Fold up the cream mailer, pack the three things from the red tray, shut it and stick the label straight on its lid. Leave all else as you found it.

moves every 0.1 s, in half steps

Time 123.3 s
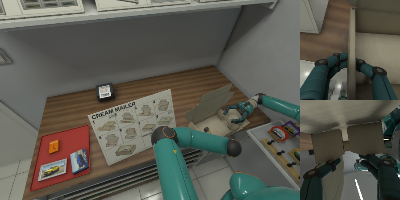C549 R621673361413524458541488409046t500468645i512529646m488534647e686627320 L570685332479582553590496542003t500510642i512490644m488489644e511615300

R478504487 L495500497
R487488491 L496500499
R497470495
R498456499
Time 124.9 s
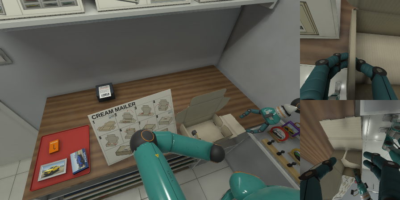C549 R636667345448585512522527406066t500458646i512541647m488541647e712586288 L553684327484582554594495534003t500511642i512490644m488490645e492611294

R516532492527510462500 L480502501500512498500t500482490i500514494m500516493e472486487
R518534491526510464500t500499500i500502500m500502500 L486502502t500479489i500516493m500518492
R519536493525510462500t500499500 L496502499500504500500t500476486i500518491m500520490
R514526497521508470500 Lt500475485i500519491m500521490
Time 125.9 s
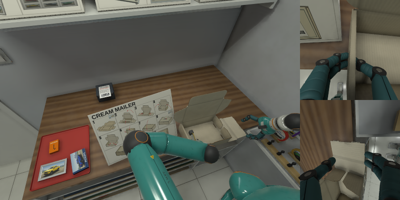C549 R641675344481590538525542413071t500456646i512543647m488544647e712589290 L550684327488583555596495528004t500511643i512490645m488490645e488609292

R502504501 Lt500477486i500518491m500519490
Lt500474484i500520490m500522489
hold
R500500500
hold
Lt500477486i500518491m500520490
Lt500479489i500516493m500518492
Lt500485493i500512495m500513495
Lt500495498i500504499m500505499
Lt500501500i500499500m500499500
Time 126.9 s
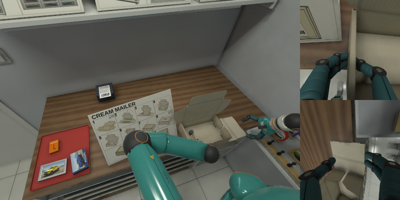C549 R642675344481590538525542413071t500456646i512543647m488544647e712589290 L550684326488583555596495528005t500511643i512490645m488489646e488609292

Lt500501500i500498500m500499500
hold
hold
Lt500503500i500498500m500497500
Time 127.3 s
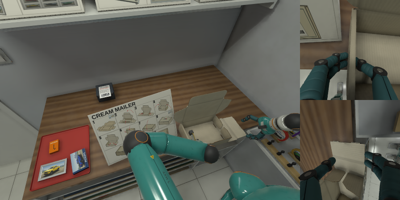C549 R642675344481590538525542413071t500456646i512543647m488544647e712589290 L550684327488583555596495528008t500513643i512488645m488487646e488609292

Lt500508501i500493501m500493500
Lt500510501i500492501m500491500
Lt500506502m500494501
Lt500505501i500494501m500495501
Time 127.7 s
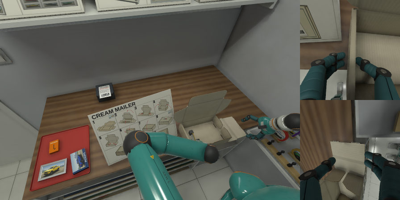C549 R642675344481590538525542413071t500456646i512543647m488544647e712589290 L550684327488583555596495528025t500522645i512480646m488479646e488609292

Lt500505501i500494501m500495501
Li500495500
Li500497500
L500492500498498500500i500498500m500498500
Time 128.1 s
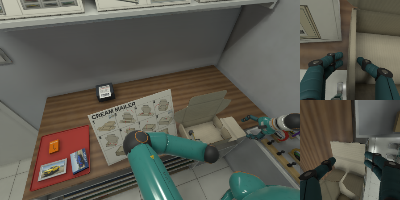C549 R642675344481590538525542413071t500456646i512543647m488544647e712589290 L550684326488583555596495528033t500526646i512475647m488475647e488609292

L500454498497490497500t500501500
L501416496496480491500t500501500
L505410497493474487500t500501500i500499500m500499500
L511424501490468486500t500502500i500498500m500498500e506456500
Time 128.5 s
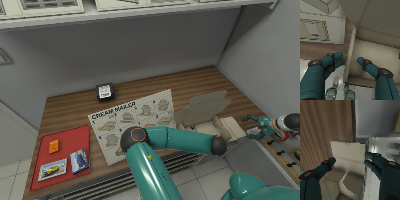C549 R642675344481590538525542413071t500456646i512543647m488544647e712589290 L551668326486586549590490543036t500527646i512474647m488474647e487601291

L513454511487460483500e516476506
L519478518484454479500t500502500i500498500m500498500
L522492521484450479500
L522492521486450479500t500502500i500498500m500498500
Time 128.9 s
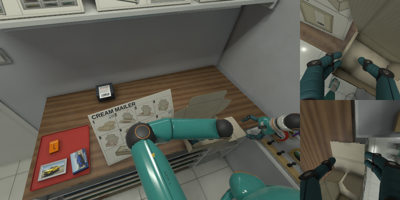C549 R642675344481590538525542413071t500456646i512543647m488544647e712589290 L555663329484593535567484573040t500529646i512472647m488472647e492599293

L520500520486450479500
R500504500 L519508518486450477500t500502500i500498500m500498500
R501520496500502500500 L519516518486450477500i500498500
R504540491 L517520518486450479500t500502500i500498500m500498500
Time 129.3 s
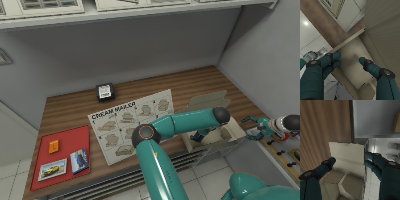C549 R642678344481590538525542413071t500456646i512543647m488544647e712590291 L559665333490598519532484594044t500531646i512470647m488470647e495604295

R504548493500502500500 L517522516486452479500i500498500
R503548497500504500500 L519522516486452479500t500502500i500498500m500498500
R500548502 L519526518486452479500
R498546507 L519534518486452479500t500502500i500498500m500498500
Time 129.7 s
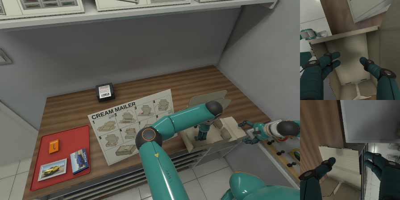C549 R642689344482590539523542412071t500456646i512543647m488544647e711596294 L564671336501600507494493600047t500533646i512468647m488468647e498611296

R494528518e489522521 L525560518489458480500
R492510527 L527582518492466484500
R491500531 L519564511496480491500
R490502527 L507536502
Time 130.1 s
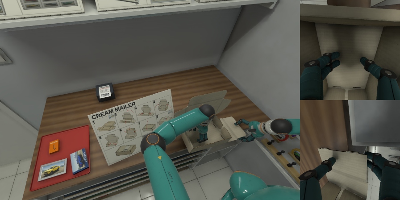C549 R641691349482590538523542412071t500456646i512543647m488544647e710600298 L569684339510599503472500596049t500534646i512467647m488467647e502621296

R495498520 L500516500
L500518498
L500518500
L500520500
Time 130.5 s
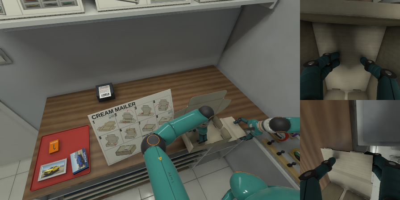C549 R640691351482590539523542412071t500456646i512543647m488544647e709601299 L569686339510599503473500596049t500534646i512467645m488467647e502622295

L498520500
hold
Li500499502
hold
Li500499503
hold
R499496504 Lt500501500
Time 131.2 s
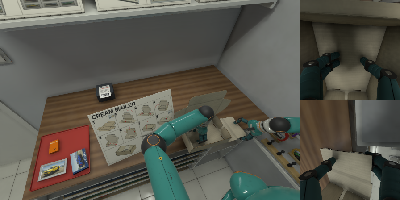C549 R640691350482590539523542412071t500456646i512543647m488544647e709601299 L569686339510599502473501596049t500534645i512467645m488467647e502622296

hold
Li500498503
hold
Lt500501501
hold
R500488502502502500500 Li500497504
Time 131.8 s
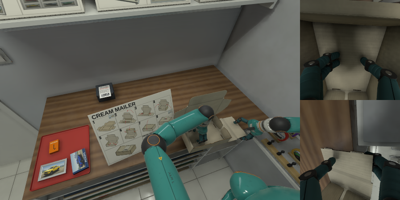C549 R640691351482590539523542412071t500456646i512543647m488544647e709601299 L569686339510599502473501596049t500534646i512468646m488467647e502622296

R507464502502506501500
R507446502503508505500
R502440501503508505500
R496438501503506505500m500499500
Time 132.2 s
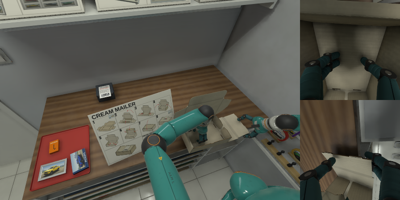C549 R641681351482589542517545412071t500456646i512543647m488545647e711595295 L569686339510599501473501596050t500535646i512468647m488467647e502622296

R492440500503504505500 Lt500500499i500496503
R485442500503504505500m500498500
R479444497503504505500
R472448495504502507500m500497500
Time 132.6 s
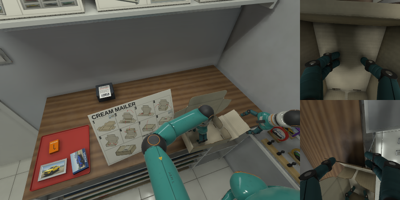C549 R638668350480587546513548413071t500456646i512543647m488545647e711589292 L569686339510599501473502596050t500535645i512468647m488467647e502622296

R465452492502502508500 Li500495502
R459456494m500497500
R453462495496498499500m500497500
R447470495493496496500
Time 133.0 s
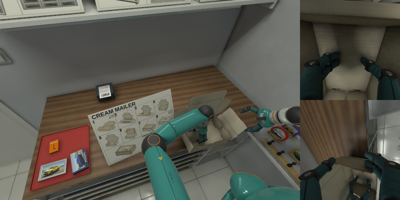C549 R630658348478586546511549414071t500456646i512543647m488544647e710589295 L569686339510599501473502596050t500535645i512467646m488467647e503622296

R443476494491496496500
R454488497489496497500e467512550
R474502503483494496500e476508535
R489512505476494496500 Li500495503
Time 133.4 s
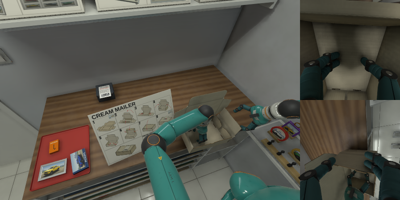C549 R620655347479590537516540410070t500456646i512543647m488542647e704593305 L569686339510599501473502596050t500535645i512467646m488467647e502623296

R496516507474496494500
R496518507474496494500
R495518505474494496500m500501500
R497516505483486496500t500501500i500499500m500499500
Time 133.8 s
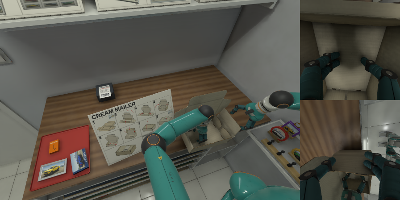C549 R620659348481597517521521404070t500456646i512543647m488542647e700596310 L569686339510599501473501596050t500535645i512467646m488467647e502623296

R500514502499470496500t500505500i500497500m500496500
R502512500510456498500t500508499i500494499m500494499 Li500494503
R504512499514450498500t500511499i500492499m500492499
R504512501514450498500i500493499m500493499
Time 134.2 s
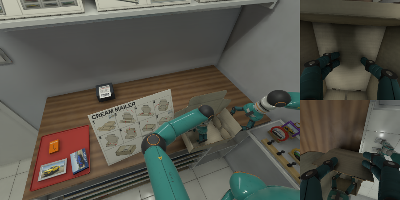C549 R620662348479597514548523415057t500463645i512538646m488536646e700597310 L569686339510599501473501596050t500535645i512467646m488467647e502623296

R502512501512450499500t500510499i500491500m500491500
R502510501512450499500t500506499i500493500
R502506501514452498500t500508499i500492500m500492500
R498500500515450500500i500494500
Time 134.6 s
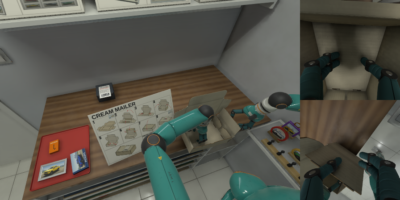C549 R620663347474596515575529441039t500472644i512529646m488527646e702597308 L569686339510599501473501596050t500535645i512467646m488467647e502623296

R496498501515450500500t500507499i500493499m500493499e504490493
R497496503515450500500t500504500m500495500
R497496503514450498500t500506499i500494499m500494499
R499496504514450498500t500503500i500496500m500496500
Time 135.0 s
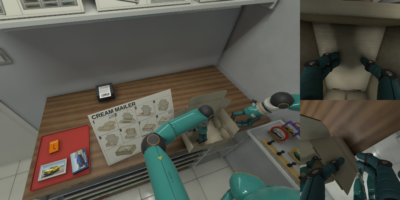C549 R620663347469594513591533477025t500479643i512523645m488521645e703596306 L569686339510599501473501596050t500535645i512467647m488467647e502623296

R499496504516452500500t500505500i500495500m500495500 Li500494502
R499498504517452502500t500502500m500497500
R499498504517452502500t500498501i500500501m500501500
R501498506515460502500t500493502i500504501m500506501
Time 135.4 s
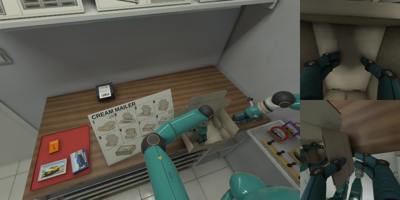C549 R619662348464592512593534515018t500483643i512519645m488517645e704596305 L569686339510599501473501596051t500535645i512467646m488467647e502623296

Rt500492502i500506501m500507501
R500500502500494500500t500492502m500506501 Li500494503
R498500500
R498500500500500500500t500496501
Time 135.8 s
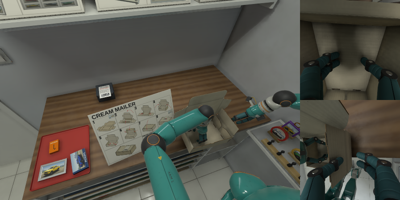C549 R619661348462592511591534525032t500475645i512524646m488524646e705596304 L569686339510599502473501596051t500535645i512467646m488467647e502623296

Rt500497501
hold
R499504502498500507500t500495500i500503500m500503500
R496510501495500520500
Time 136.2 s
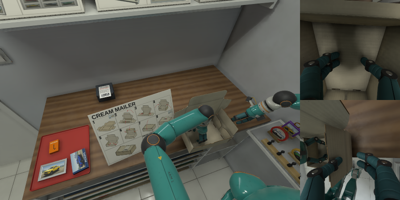C549 R619662348460591511590536525036t500472646i512525646m488525646e705596304 L569686339510599502473501596051t500535645i512467646m488467647e502623296

R496514501491500529500t500493499i500505500m500505500
R499516502490500532500t500494499
R497516503492500533500t500492499i500506500m500506500
R492516502492500533500t500493500
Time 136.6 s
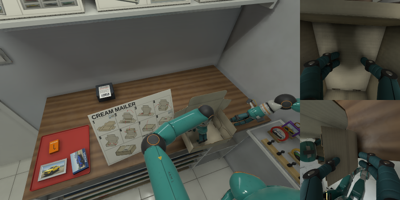C549 R618665348440580505579557522047t500466645i512530646m488530646e708597300 L569686339510599502473501596051t500535645i512467646m488467647e502623296

R490518502491500531500t500492500i500505500m500505500
R487524499493500529500
R483524498494500524500
R481524497495500520500t500498501e498528507
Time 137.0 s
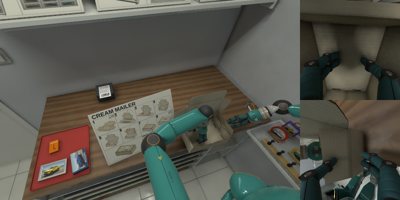C549 R615668347424566500565574518058t500459645i512534646m488534646e709603299 L569686339510599502473501596051t500535645i512467646m488467647e502623296

R479522497497500513500t500503501i500499500m500498500
R478522495t500505500
R480522495499500496500t500512500i500495500m500495500
R484518496502500485500
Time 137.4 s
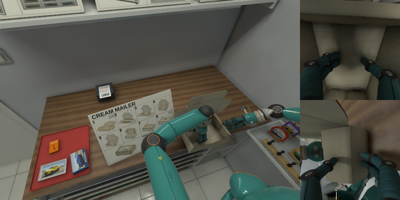C549 R610672346421561499560578517054t500461645i512533646m488532646e708607301 L569686339510599502473501596051t500535645i512467646m488467647e502623296

R489514497505500478500t500512500i500495500m500495500 Li500494504
R494508500506500476500t500505500i500496500m500495500
R498506499506500474500t500507500i500496500m500495500
R500506498508500473500i500496500m500495500
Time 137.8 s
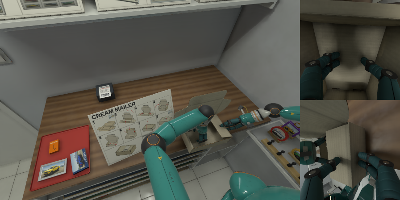C549 R609674345432573502572566520042t500468646i512528646m488527646e705604305 L569686339510599501473501596050t500535645i512467647m488467647e502623296

R498504499508500473500i500496500m500496500
R498504499506500474500t500501499i500496500m500496500 Li500493502
R498504499506500474500i500496500m500496500
R498506499505500472500i500496500m500496500
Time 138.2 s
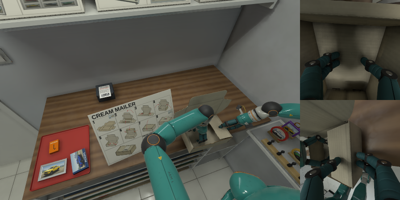C549 R609675345447584507583550523037t500469646i512523646m488522646e702601308 L569686339510599501473502596050t500535645i512467647m488467647e502623296

R498506499507500471500i500496500m500496500
R498506499508500473500t500501500i500501500m500501500 L500522498
R498506499506500474500t500506499i500498499m500498499
R498508499506500474500m500498499
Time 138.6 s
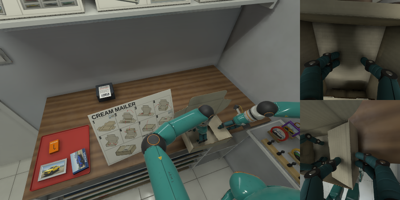C549 R608675345464593512591532525034t500470645i512521646m488520646e697602314 L569686339510599501473501596051t500535645i512467647m488467647e502623296

R500508500506498474500i500497499m500497499
R502508500506500474500
R501514498510500475500m500498500
R502522493520502480500t500503500i500499500 Li500493502
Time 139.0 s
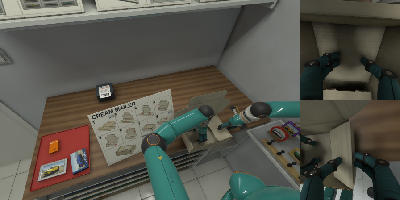C549 R608676345481596518595514527028t500473644i512518645m488517645e690603320 L569686339510599501473501596051t500535645i512467647m488467647e502623296

R503526489527502485500
R503528489528502489500
R504526491527502493500
R506526490525500502500
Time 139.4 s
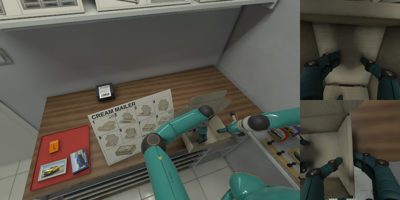C549 R608680344488592538596502527027t500473645i512518645m488516645e687608322 L569686339510599501473501596051t500535645i512467646m488467647e502623296

R508528492523500509500t500504500i500498500m500498500
R508528492522500513500e521526484
R509522494517500510500t500505499i500497500m500497500
R510512498510500506500t500506499i500496500m500496500 Li500494503
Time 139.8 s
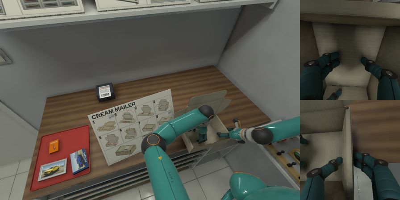C549 R609685342481583552596505528024t500474645i512516645m488515646e691613319 L569686339510599502473501596051t500535645i512467646m488467647e502623296

Rt500507498m500496499
Rt500509498i500496499m500496499
Rt500510497m500496498
Rt500511497i500496499m500495498
Rt500512497
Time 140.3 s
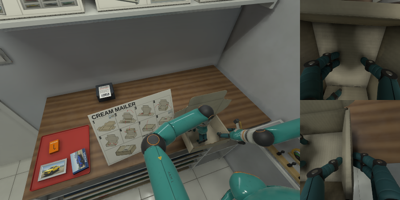C549 R609685342479582553596506528022t500475645i512513645m488514645e692613319 L569686339510599502473501596051t500535645i512467646m488467647e502623296

R509504502i500496498m500494498
R509498502t500513496i500495498
R509492502i500494498m500493498
R507486502t500516495i500493498m500492497
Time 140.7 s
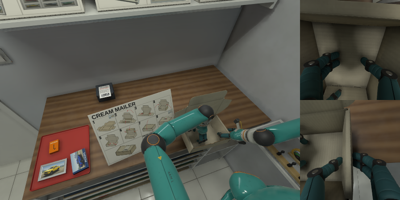C549 R610684342480583553596506528020t500475645i512512645m488513645e692612318 L569686339510599501473501596051t500535645i512466646m488467647e502623296

R507484504t500517495m500491497
Rt500517494i500492497m500491497
Rt500517494i500491497m500490497
Rt500518493i500490496m500489496
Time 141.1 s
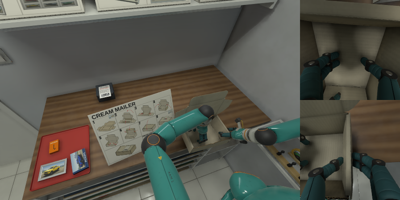C549 R610682342480583553596505528017t500477645i512511645m488511646e693611318 L569686339510599502473501596051t500535645i512466647m488467647e502623296

Rt500519493i500489496m500488495
Rt500520492m500488495
Rt500521492m500487495 Li500495503
Rt500522491i500488495m500487494
Li500496503
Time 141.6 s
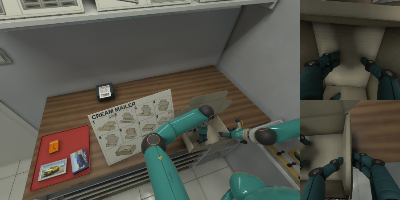C549 R610682342480583553596505528016t500478645i512511645m488511646e693611318 L569686339510599502473501596051t500535645i512466647m488467647e502623296

Rt500523490i500487494m500486493 Li500496502
R503498503
R503496503t500525489i500486493m500485493
R503494503
